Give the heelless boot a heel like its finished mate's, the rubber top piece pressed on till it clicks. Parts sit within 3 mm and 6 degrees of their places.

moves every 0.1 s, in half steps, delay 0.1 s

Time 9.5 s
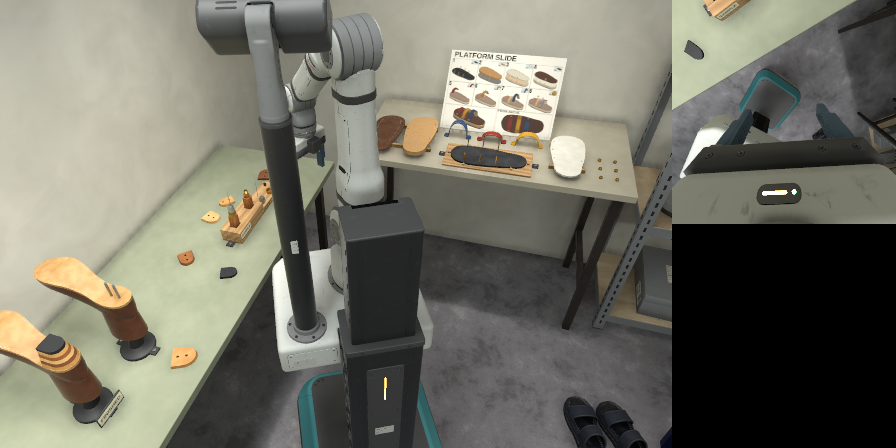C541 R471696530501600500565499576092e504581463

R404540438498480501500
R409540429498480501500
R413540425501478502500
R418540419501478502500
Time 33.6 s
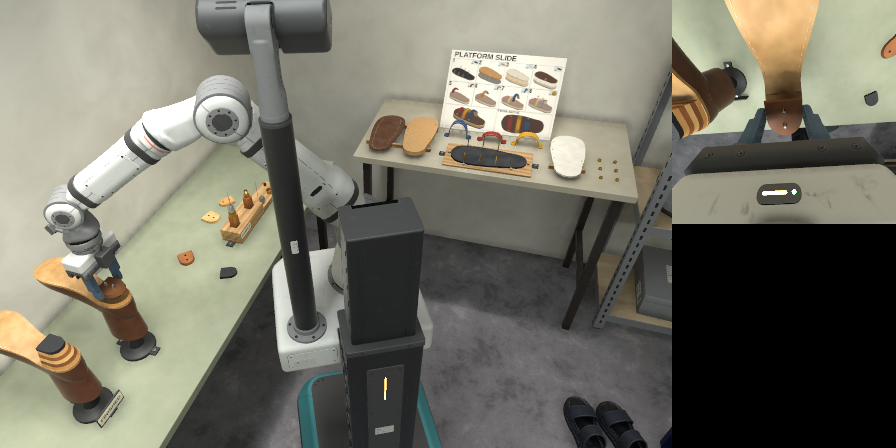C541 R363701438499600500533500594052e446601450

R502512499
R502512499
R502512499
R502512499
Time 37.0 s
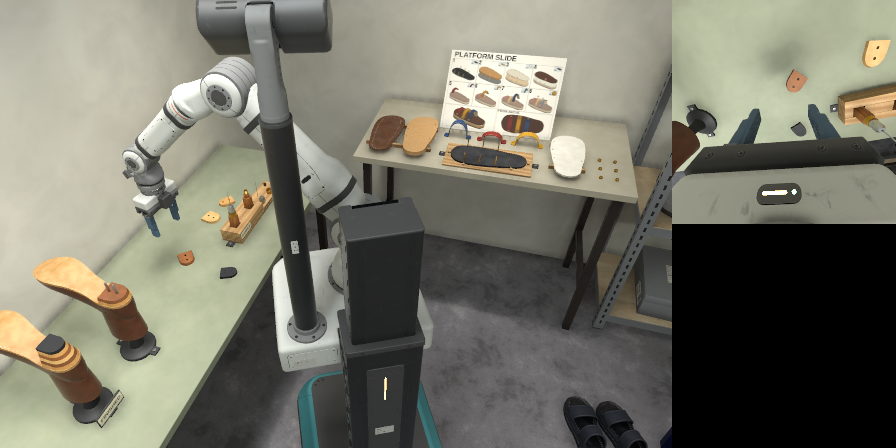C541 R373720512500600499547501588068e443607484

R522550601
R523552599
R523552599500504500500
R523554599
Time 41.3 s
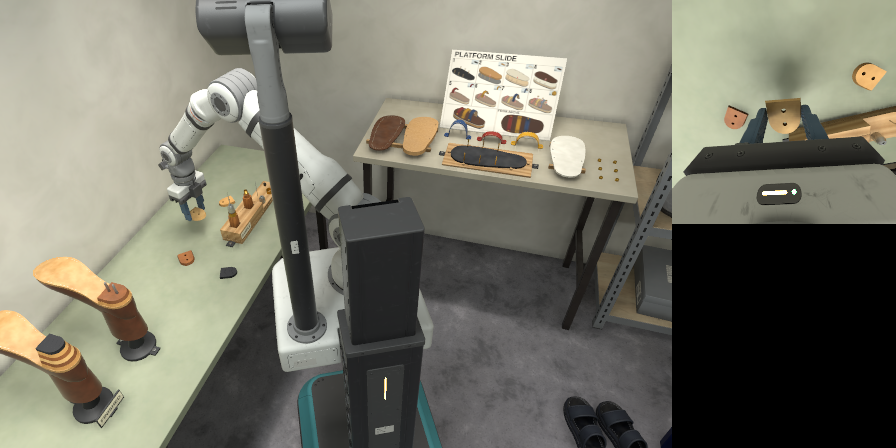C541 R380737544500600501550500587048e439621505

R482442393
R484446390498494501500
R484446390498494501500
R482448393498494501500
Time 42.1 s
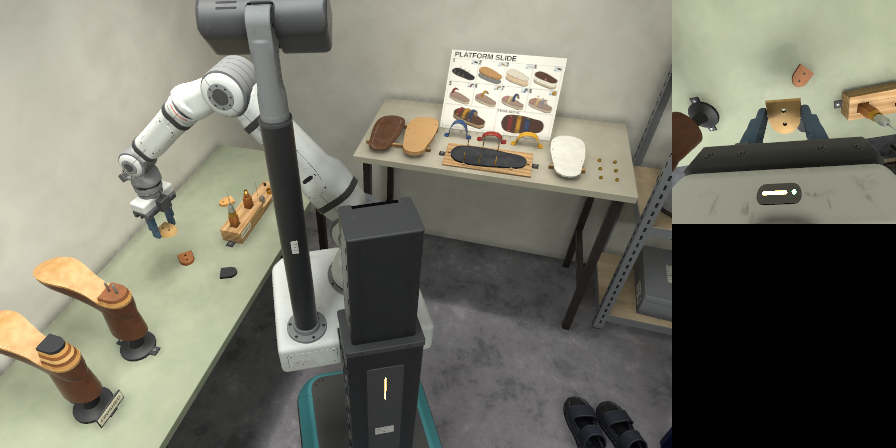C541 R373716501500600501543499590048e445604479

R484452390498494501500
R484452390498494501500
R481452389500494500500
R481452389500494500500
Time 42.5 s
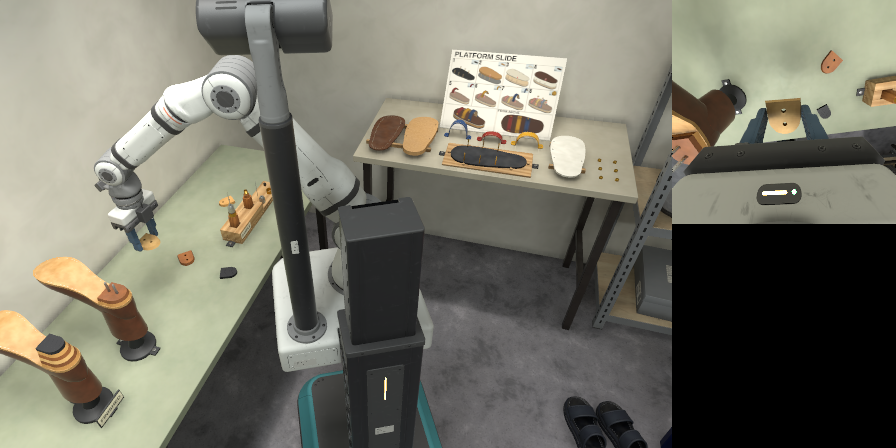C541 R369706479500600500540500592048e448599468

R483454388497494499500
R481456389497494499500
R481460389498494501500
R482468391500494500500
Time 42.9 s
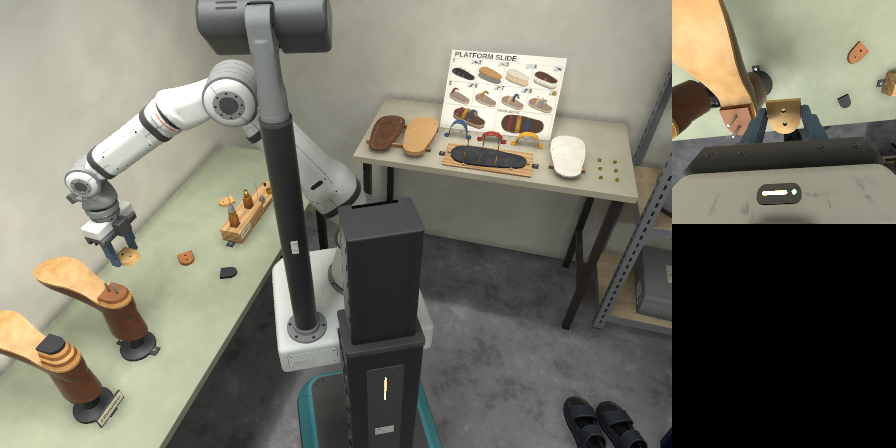C541 R366697457500600500536500593048e450598459

R486480406
R489494429
R492504458498498501500
R496510480
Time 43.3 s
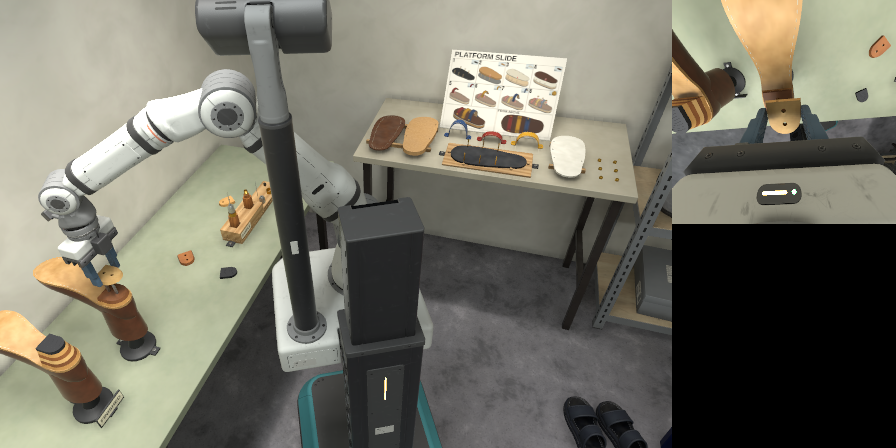C541 R363693439500600501534499594048e449599451

R498508494
R499504498
R500500500
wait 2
R501502502
R501506502
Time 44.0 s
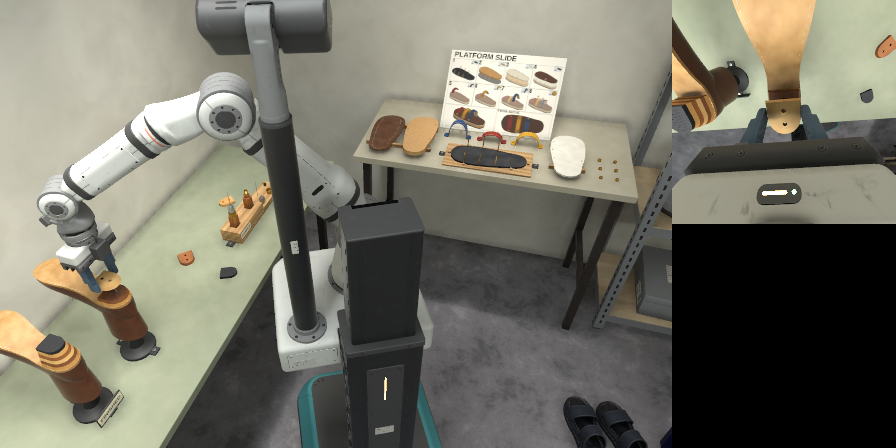C541 R363695438500600500533500594048e448600450

R501510502
R500510500
R500510500
R500510500
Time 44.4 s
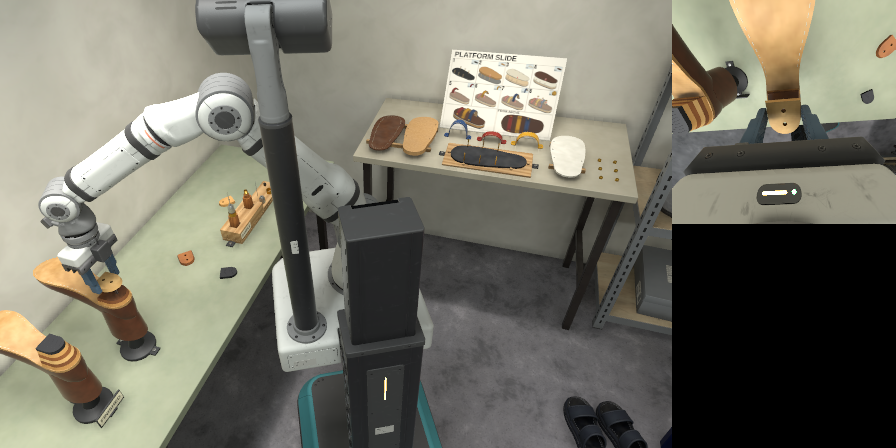C541 R363697438500600500533500594048e447600450

R500512500
R500512500
R500512500
R500510500
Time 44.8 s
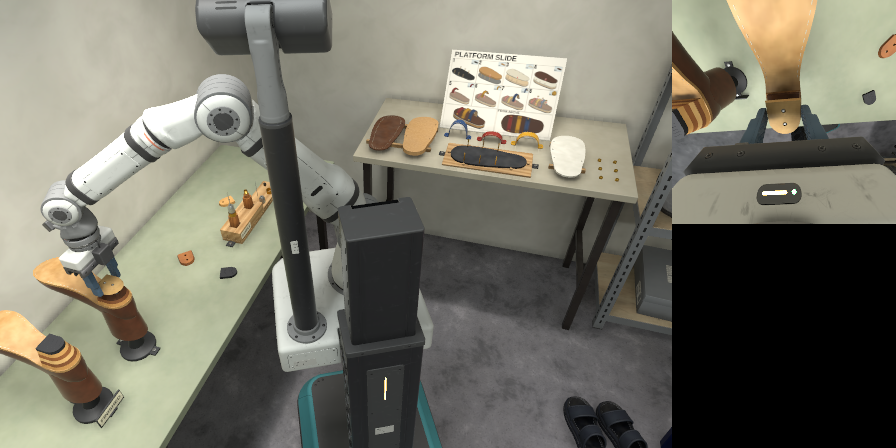C541 R363699438500600500533500594048e446601450

R500510500
R500510500
R500512500
R500512500
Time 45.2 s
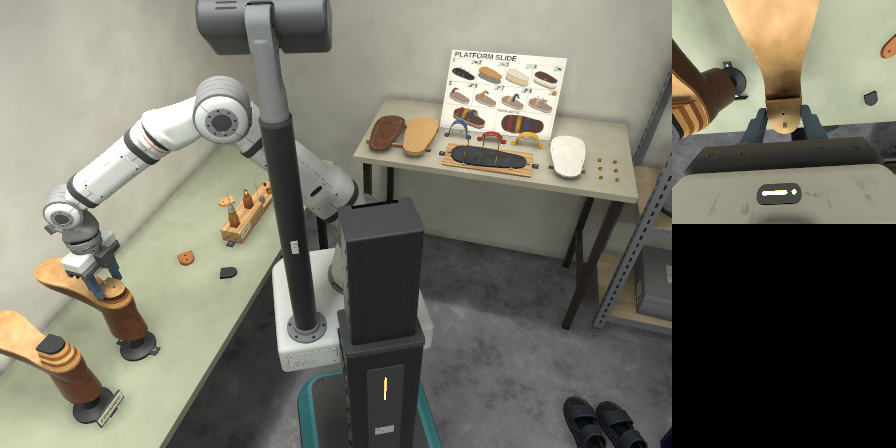C541 R363701438500600500533500594048e446601450

R500512500
R502510499
R502508499500500500515
hold
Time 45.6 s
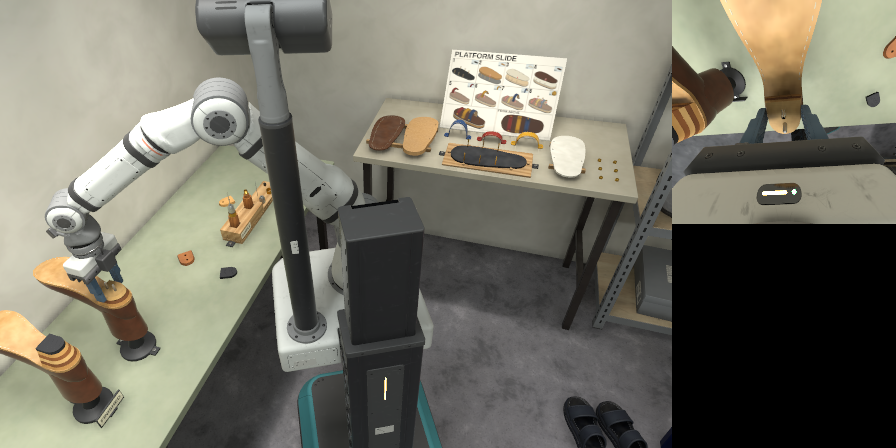C541 R363703438500600500533500594048e445602450

hold
hold
hold
hold
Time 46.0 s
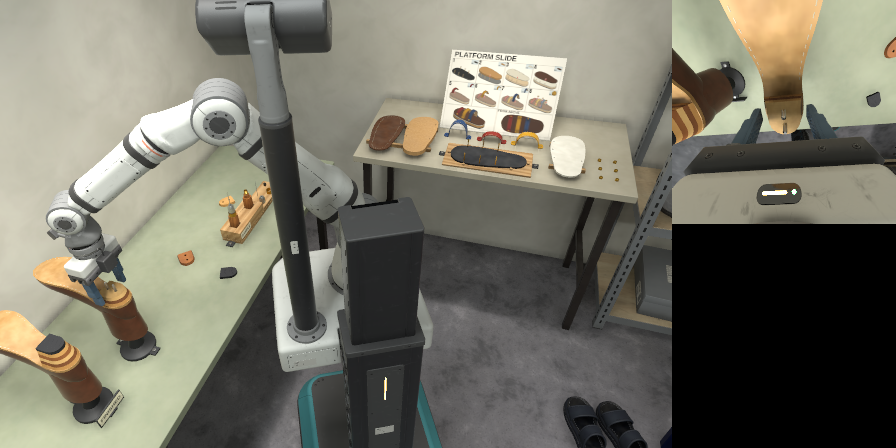C541 R363704438500600500533500594063e445602450

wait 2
R497478503500502500500
R492456507500508500500
R484442524500520500500
R481450542500530500500
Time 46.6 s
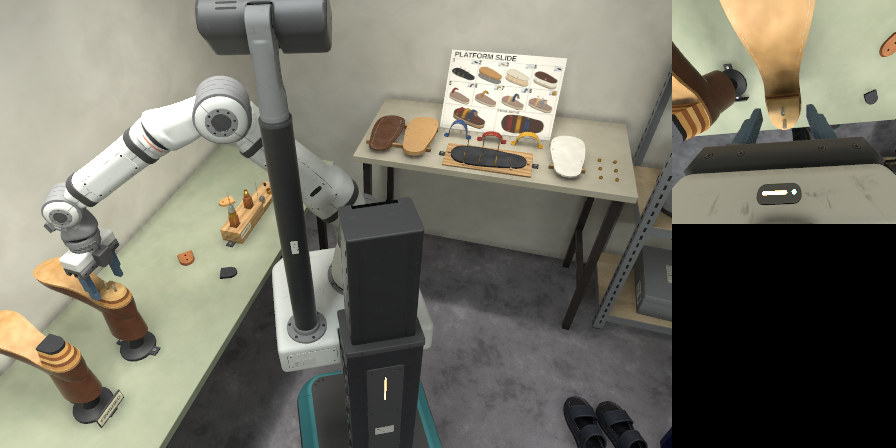C541 R362699439500600500536500593063e446601450

R493476572500532500500
R512504592500530500500
R525530604500524500500
R526548602500522500500
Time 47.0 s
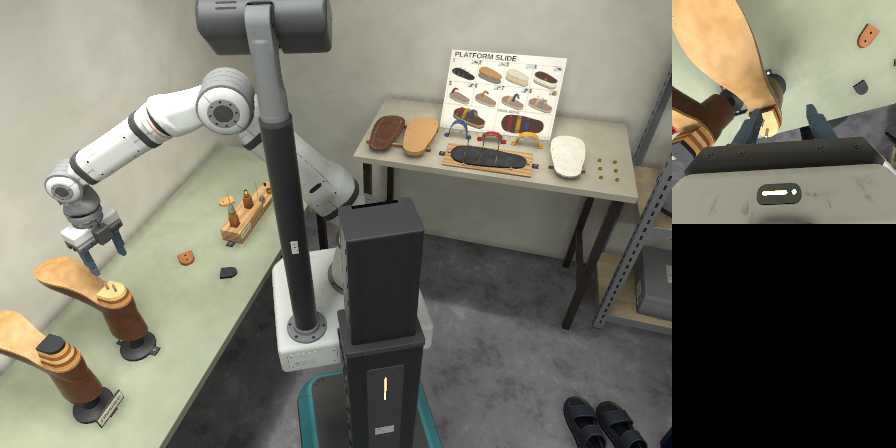C541 R361695453500600500555500583063e447600456

R526564597502520499500
R524574592502520499500
R521578589500520500500
R516580588500522500500
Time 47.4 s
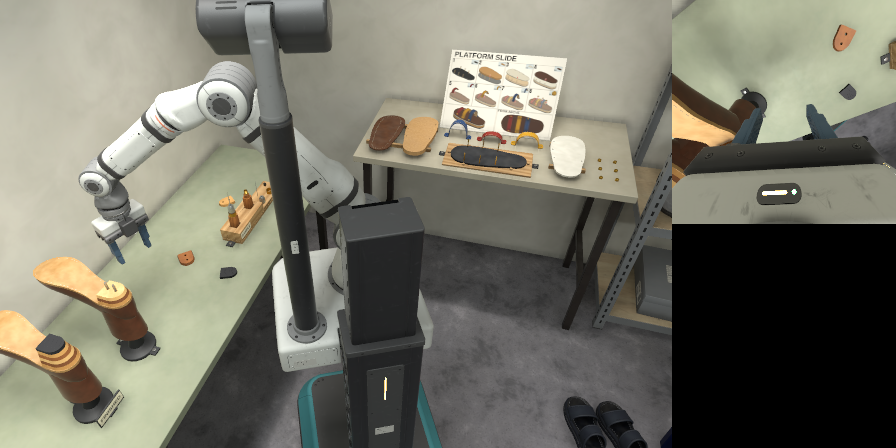C541 R366708473500600500566500575063e446601464

R516580588500522500500
R516578588502522499500
R518580588502522499500
R516580586502520499500
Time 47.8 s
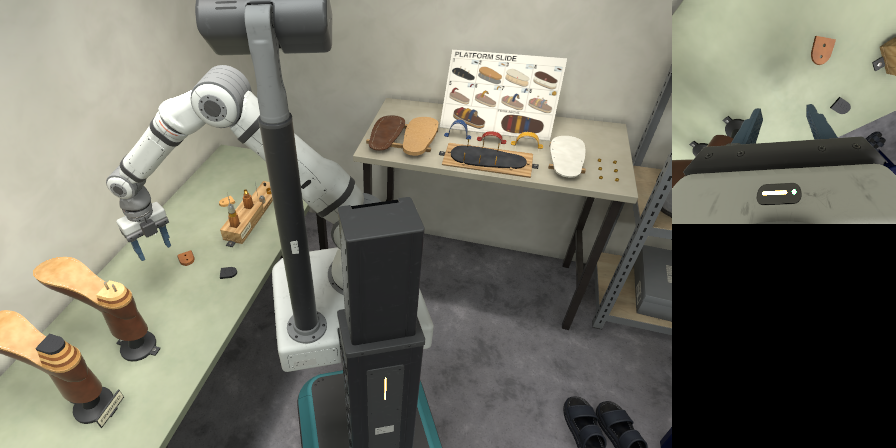C541 R370724490501600500577500564063e441606473

R516582586501520502500
R515582585501520502500
R517582579500520500500
R514576572500518500500
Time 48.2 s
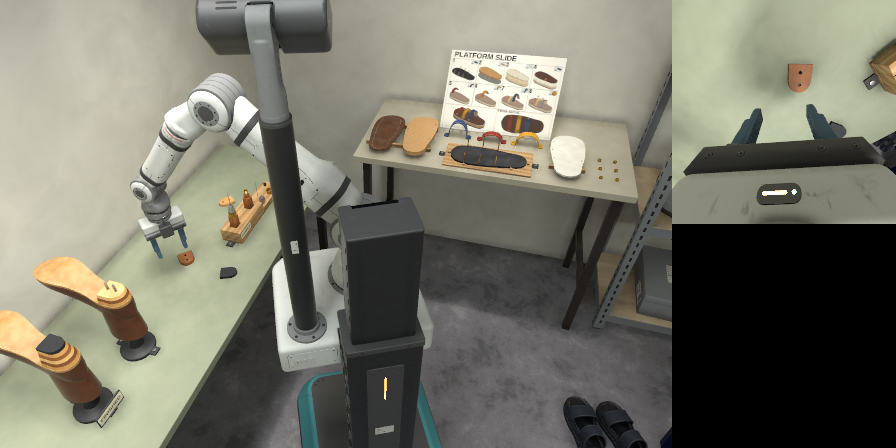C541 R373741507500600500585500552063e435614484

R508562553500514500500
R505546535503508501500
R503528514503504501500
R502516506
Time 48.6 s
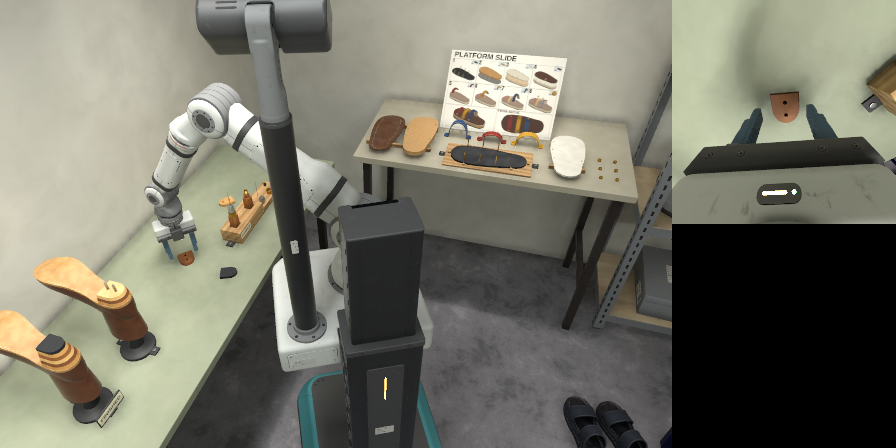C541 R374753517500600500589500545063e430623492

R501508502
hold
hold
hold
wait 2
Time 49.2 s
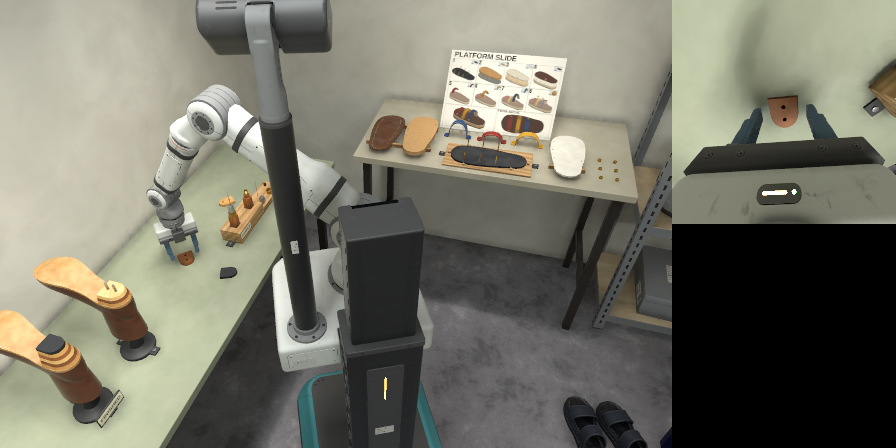C541 R374754517500600500590500544063e430625493

R500508500
R500516500500498500500
R500518500
R500512500
R501506497
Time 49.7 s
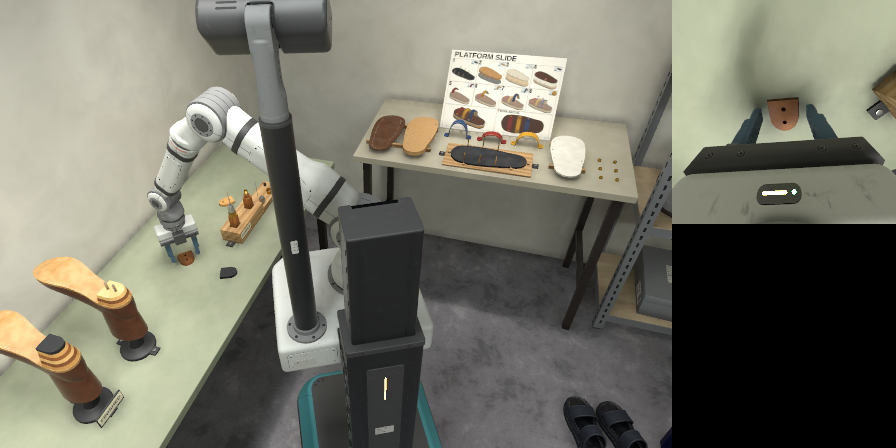C541 R374757518500600500589500545063e429626493

hold
R500500500
R500500500500500500470
hold
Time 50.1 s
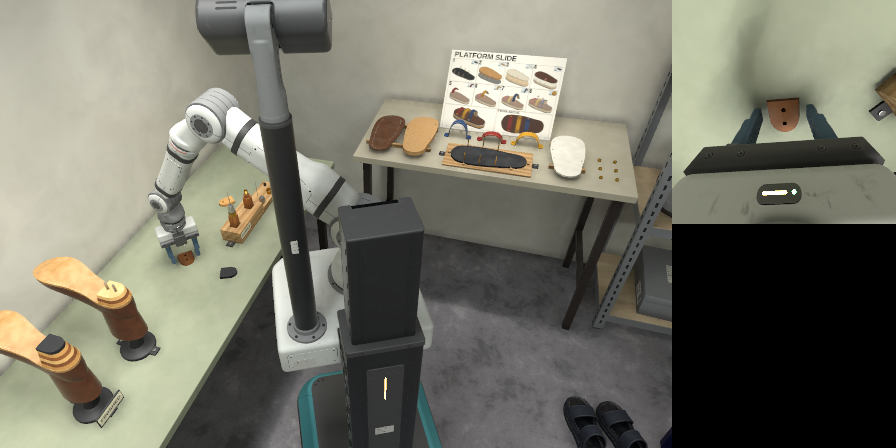C541 R374757517500600500589500545063e428627493

R500500500
hold
hold
hold
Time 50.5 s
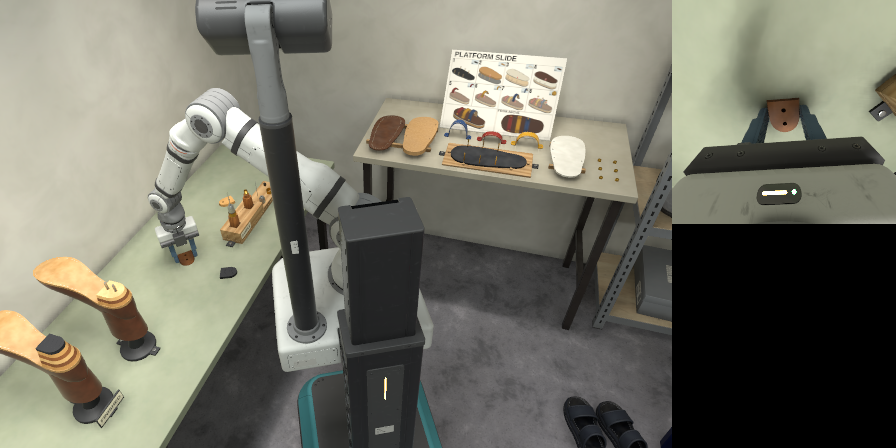C541 R374758517500600500589500545045e428627493

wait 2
R499480492500498500500
R498458479500494500500
R493432457500488500500
R492422437499482498500
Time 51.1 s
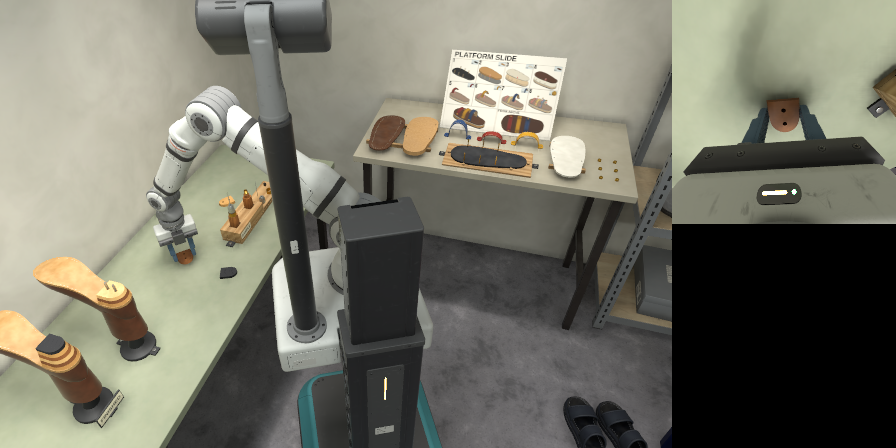C541 R374754516500600500588500547044e429624491

R488416423499478498500
R490416416499476498500
R490416416498476501500
R489416414498476501500
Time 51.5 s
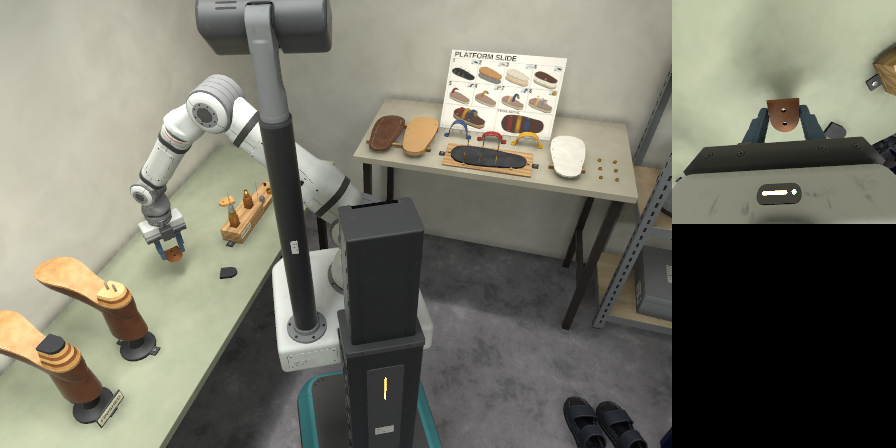C541 R372738502500600500581499559044e435613481

R489418414500476500500
R489418414500474500500
R487420415500474500500
R487420415497474499500
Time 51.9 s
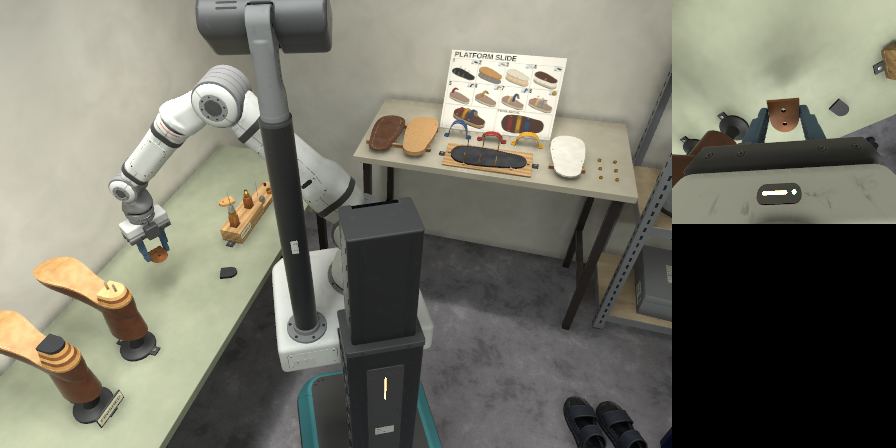C541 R370721484500600501570500572044e442604471

R486422413499476498500
R485422411500476500500
R487428408500474500500
R485434405498474501500
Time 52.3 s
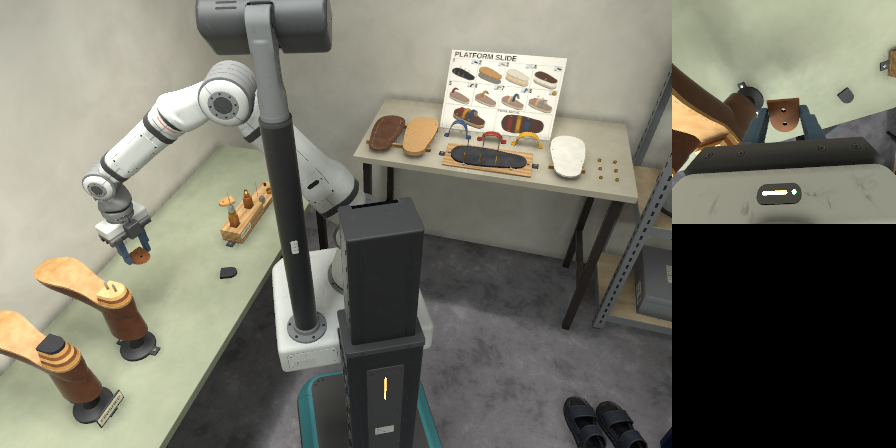C541 R368706467500600501556499583044e448599462

R484446401497474499500
R483458399500476500500
R484476414500478500500
R488492434500484500500
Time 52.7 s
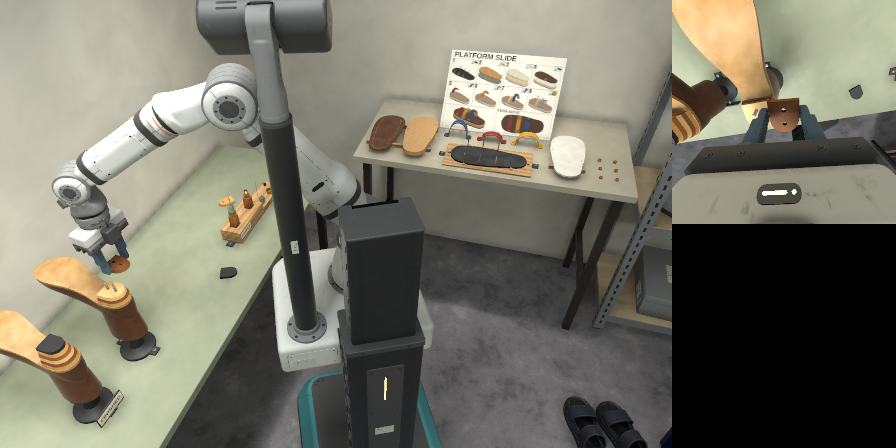C541 R365694447500600500541500591044e449598454

R493506462498490501500
R497512482
R498510494
hold
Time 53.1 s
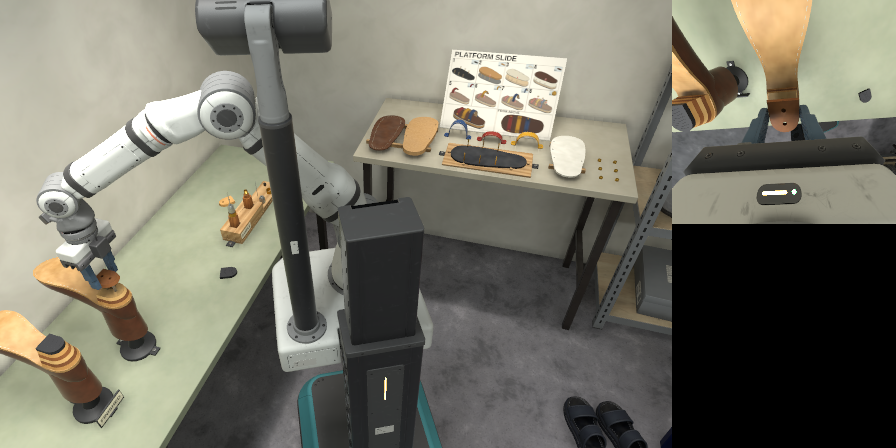C541 R363694438500600500533500594044e448599450

hold
hold
hold
R500504500
R502508499
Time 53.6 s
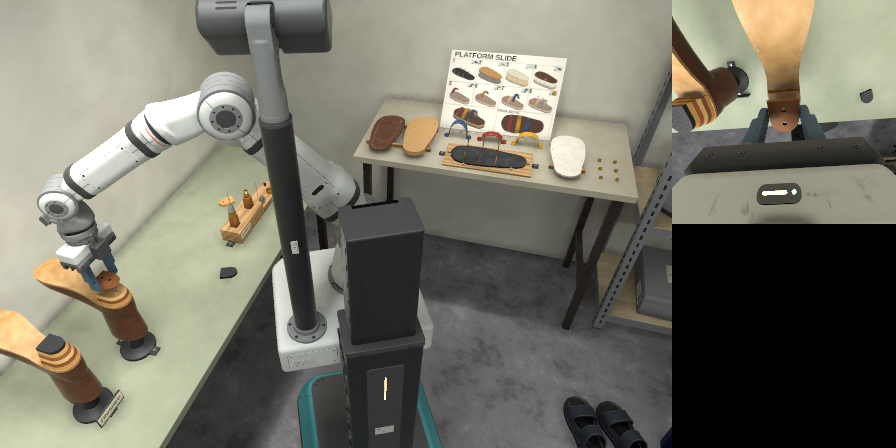C541 R363695438500600500533500594044e448600450

R502512499
R500512500
R500512500
R500510500
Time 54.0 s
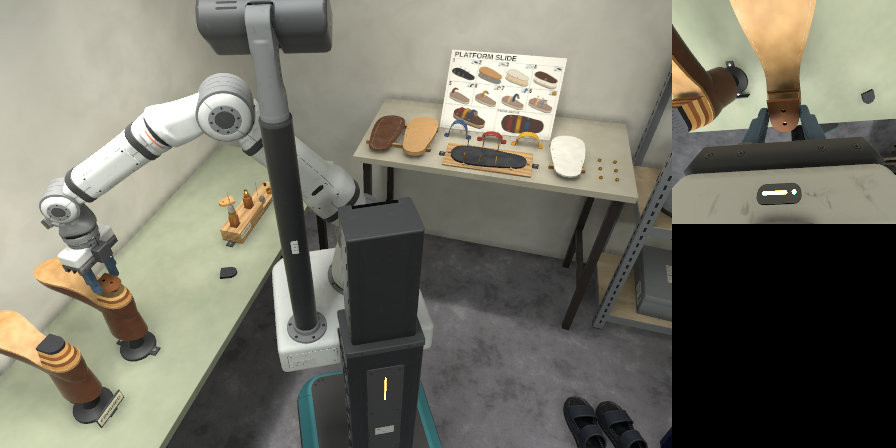C541 R363697438500600500533500594044e447600450

R500510500
R500512500
R501512502
R501512502
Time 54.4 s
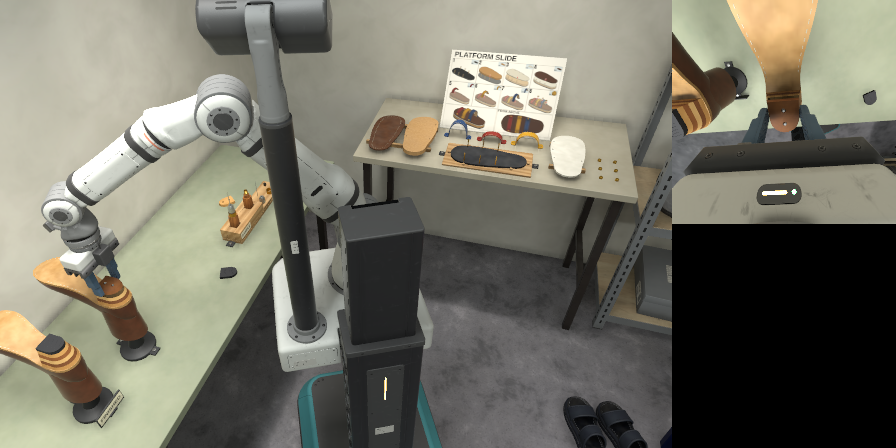C541 R363699438500600500533500594044e446601450

R500512500
R500512500500500500516
hold
hold
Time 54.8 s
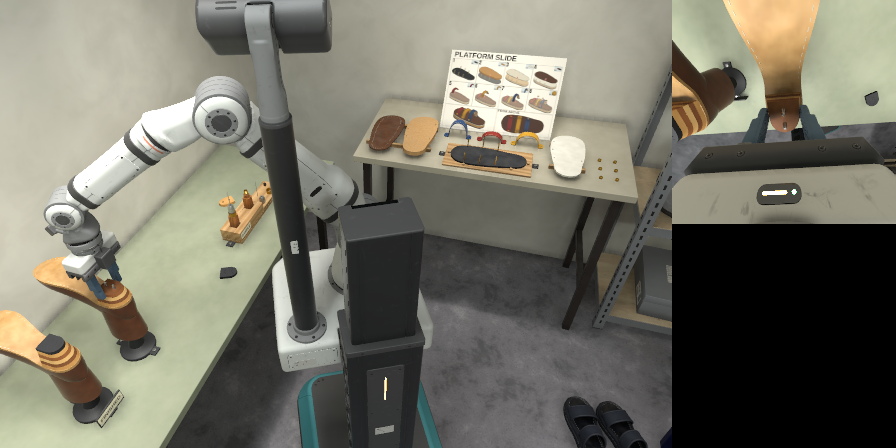C541 R363702438500600500533500594044e446601450

hold
R500500500
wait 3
R497478503500506500500
R492456507499514498500
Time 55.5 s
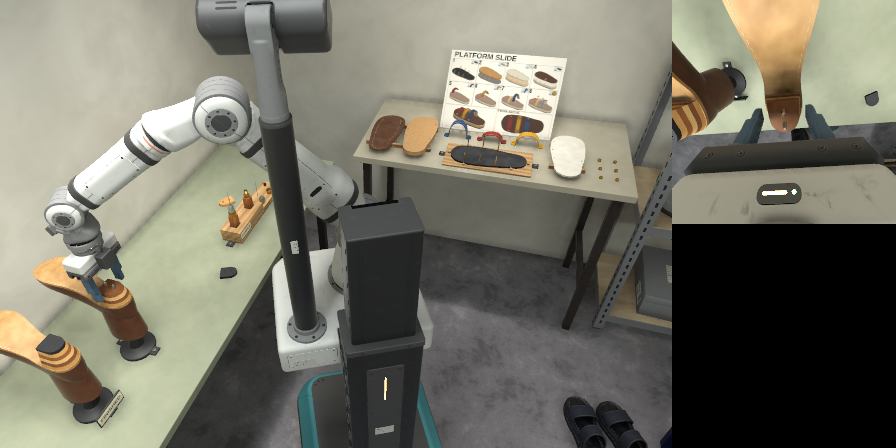C541 R363702438500600500533500594060e445601450

R487450522500530500500
R488464539500546500500
R496486571500558500500
R507504597500560500500
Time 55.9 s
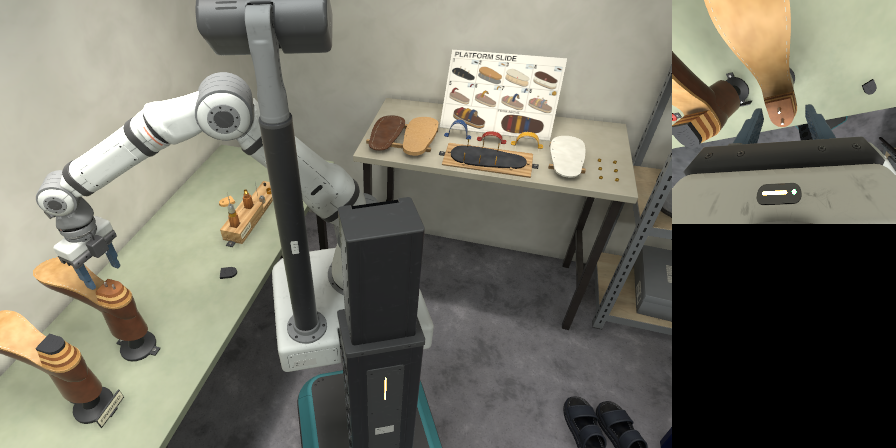C541 R361694442500600500550500586060e447600452

R519520611500554500500
R524528613500548500500
R530534611502544499500
R530536611502542499500
